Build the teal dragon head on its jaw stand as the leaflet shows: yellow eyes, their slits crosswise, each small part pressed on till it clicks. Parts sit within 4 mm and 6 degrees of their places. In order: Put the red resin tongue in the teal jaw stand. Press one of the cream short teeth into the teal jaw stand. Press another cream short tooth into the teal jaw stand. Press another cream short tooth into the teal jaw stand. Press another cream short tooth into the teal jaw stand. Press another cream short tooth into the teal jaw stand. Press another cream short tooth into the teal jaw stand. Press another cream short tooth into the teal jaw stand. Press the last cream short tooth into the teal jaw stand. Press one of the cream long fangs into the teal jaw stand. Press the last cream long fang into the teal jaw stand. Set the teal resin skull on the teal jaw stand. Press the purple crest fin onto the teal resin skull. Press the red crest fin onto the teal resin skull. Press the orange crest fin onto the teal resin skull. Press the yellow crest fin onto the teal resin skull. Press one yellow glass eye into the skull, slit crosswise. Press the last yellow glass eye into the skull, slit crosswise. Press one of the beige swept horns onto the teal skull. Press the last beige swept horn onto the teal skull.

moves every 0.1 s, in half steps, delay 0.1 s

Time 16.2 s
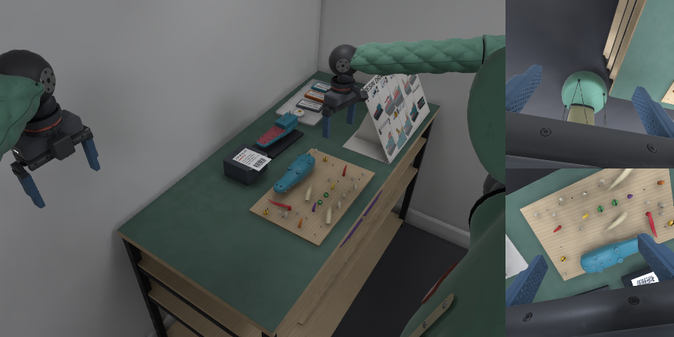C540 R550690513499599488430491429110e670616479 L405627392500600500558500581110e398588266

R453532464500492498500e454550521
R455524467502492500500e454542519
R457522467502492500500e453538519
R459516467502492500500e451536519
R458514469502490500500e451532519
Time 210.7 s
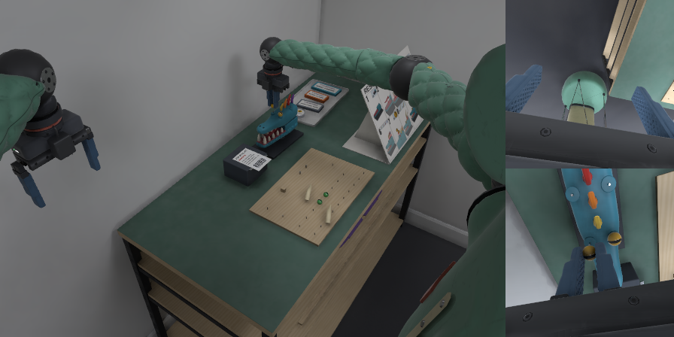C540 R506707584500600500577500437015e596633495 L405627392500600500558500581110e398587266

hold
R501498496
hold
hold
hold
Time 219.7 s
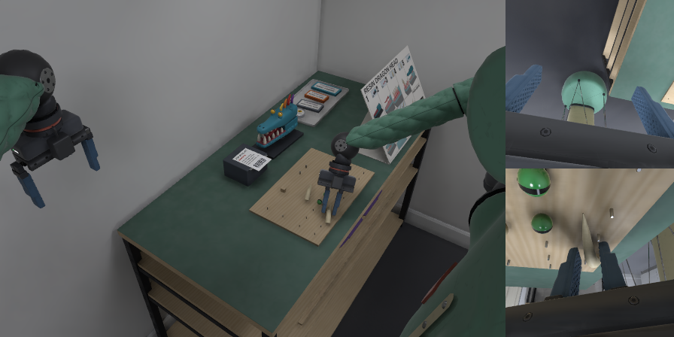C540 R546744481476581447596514478023e662629482 L405627392500600500558500581110e398588266

R500496498500500500477
hold
hold
hold
R500494498
R499474504502500500500
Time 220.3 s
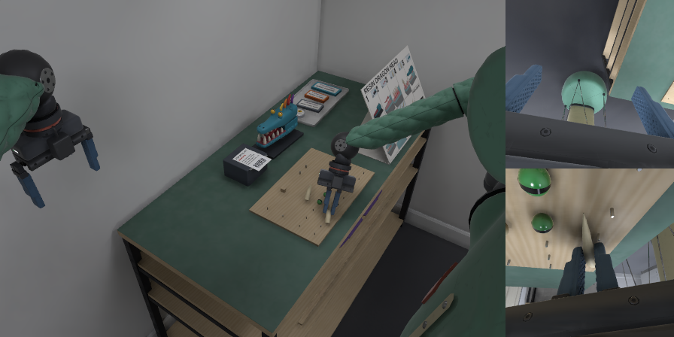C540 R546744481476581447596514478013e661629482 L405627392500600500558500581110e398588266

R498450512504502501500
R493432531509502497500
R486422552513500496500
R481424568517500497500
R480434576519502495500
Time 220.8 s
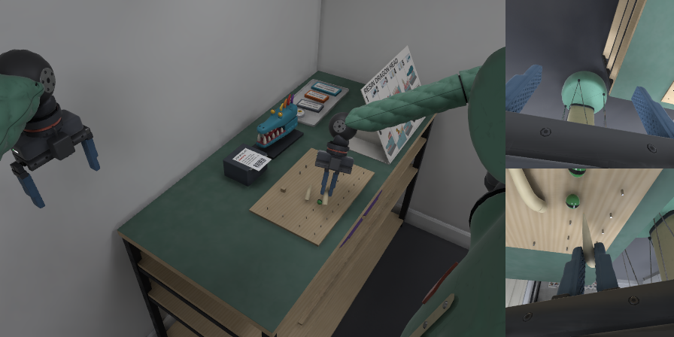C540 R543727493477586455596514478013e664623481 L405627392500600500558500581110e398588266

R479438584519502495500
R478442586521502495500
R478446590523502496500
R476452587523500494500
R476456589523502494500
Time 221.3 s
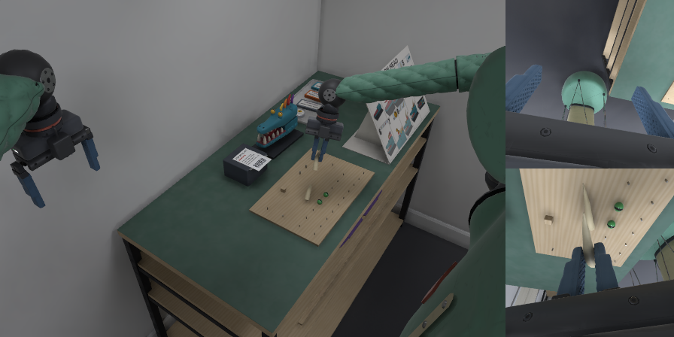C540 R537712518481594473597513479013e659623484 L405627392500600500558500581110e398588266

R475456593525502496500e450510521
R475460593525502496500
R475460597525502494500
R475466597525502494500
R475468597525502494500
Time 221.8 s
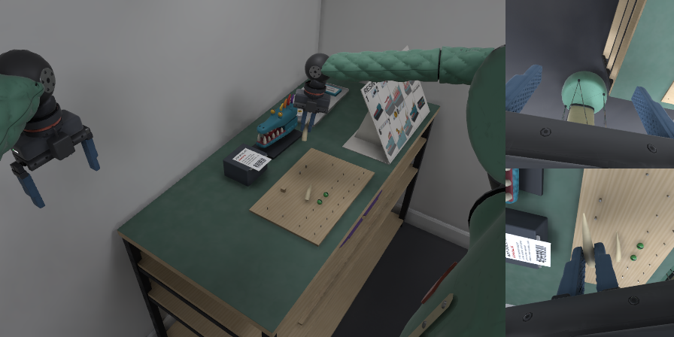C540 R530702545486599494597513480013e649625488 L405627392500600500558500581110e398588266

R475470597525502494500
R475472597525502496500
R475478597523502496500
R474480599523500495500e416512519
R472486601523500496500
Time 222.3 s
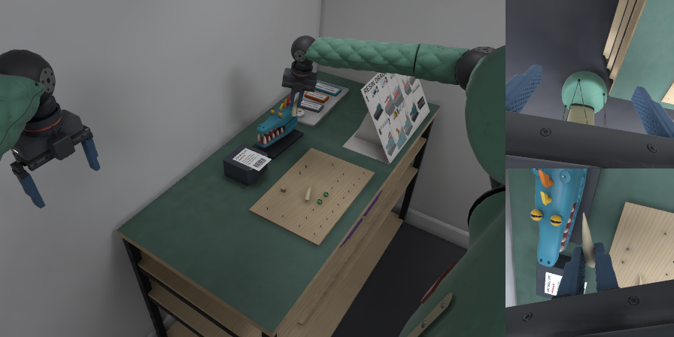C540 R523696573491598515598512481013e633627492 L405627392500600500558500581110e398588266

R472488601523502496500
R474500599521502495500
R476508589517500497500
R482516566512500498500
R490520541510500500500
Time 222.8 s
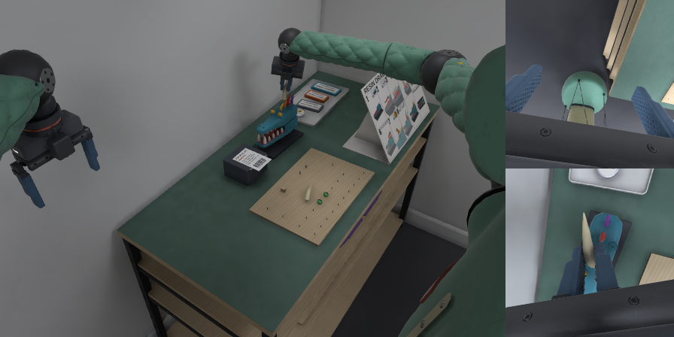C540 R516697599494595530598511482013e613631495 L405627392500600500558500581110e398588266

R497514518
hold
hold
hold
hold
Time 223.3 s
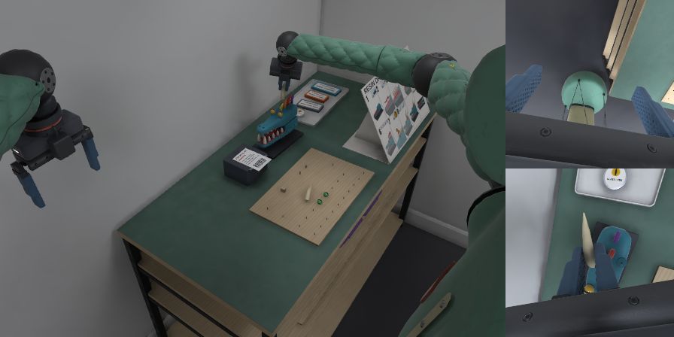C540 R516700601494594532598512483013e611632495 L405627392500600500558500581110e398588266

hold
R499496496
hold
hold
hold
R501506496500500498500
